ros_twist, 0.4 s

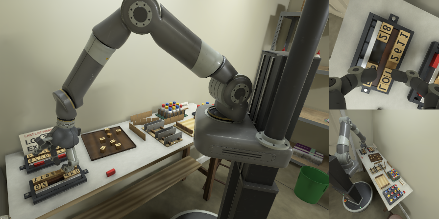R 664 178 61, 14 19 -97, 93 -35 7, 24, tips 0 -25 157, 30 124 157, 0 22 160, -30 125 157. Base. Camera 186 667 571, 15 -91 -39, -98 -18 6

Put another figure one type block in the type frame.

twist: {linear: {x: -0.083, y: -0.250, z: 0.011}, angular: {x: -0.22, y: 0.01, z: 1.27}}
gripper: {position: 0.024}
thumb: {thumb_x: 0.000, thumb_y: 0.000, thumb_z: 0.000}
index: {index_x: 0.000, index_y: 0.000, index_z: 0.000}
middle: {middle_x: 0.000, middle_y: 0.000, middle_z: 0.000}
ring: {ring_x: 0.000, ring_y: 0.000, ring_z: 0.000}
cmd_vel: {linear: {x: 0.000, y: 0.000}, angular: {z: 0.000}}
